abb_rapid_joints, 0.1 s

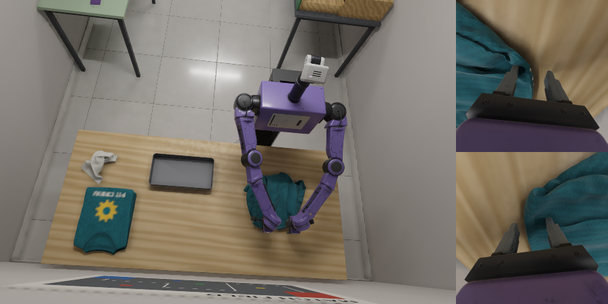R joints 75 -7 72 22 -56 -83 -37, 631 -49 839, 0 0 -100, -100 -1 0, 56. L joints 73 7 85 40 -71 -87 -30, 629 103 840, 0 0 -100, 100 2 0, 56. Torso joints 821. Base. Camera 851 -409 2479, -38 7 -92, -5 99 10
T_ROB_R: MoveAbsJ [75.4,-7.0,71.7,22.4,-56.2,-83.3,-36.7], vmax, fine, tool0;
T_ROB_R: g_MoveTo 55.7;
T_ROB_L: MoveAbsJ [73.1,7.5,85.5,39.7,-70.6,-86.7,-30.1], vmax, fine, tool0;
T_ROB_L: g_MoveTo 56.5;
Set_torso [821.1];
Set_base [0.0,0.0,0.0];

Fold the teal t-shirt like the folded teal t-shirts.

T_ROB_R: MoveAbsJ [76.1,-6.1,71.6,24.2,-56.2,-83.5,-35.8], vmax, fine, tool0;
T_ROB_L: MoveAbsJ [73.5,7.9,85.5,40.4,-70.4,-87.2,-29.6], vmax, fine, tool0;
Set_base [0.2,0.0,0.0];
